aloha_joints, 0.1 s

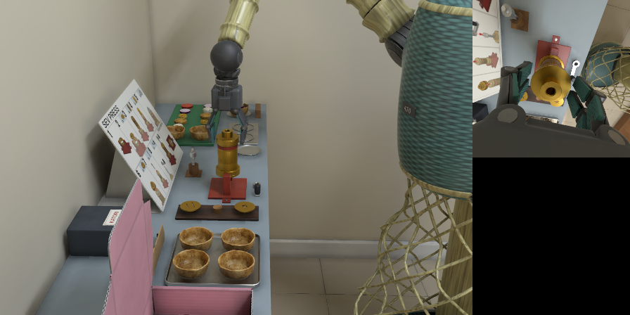R joints 142 35 20 123 -64 -45 -16, 612 -254 171, 0 0 -100, -93 38 0, 76. Torso joints 665. Base. Camera 938 1152 735, -22 -89 -40, -97 24 -1
[2.470, 0.602, 0.355, 2.146, -1.118, -0.777, -0.287, 0.68, 0.665, 0.000, 0.000, 0.000]

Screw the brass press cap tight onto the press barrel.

[2.471, 0.604, 0.356, 2.148, -1.119, -0.778, -0.286, 0.53, 0.665, 0.000, 0.000, 0.000]
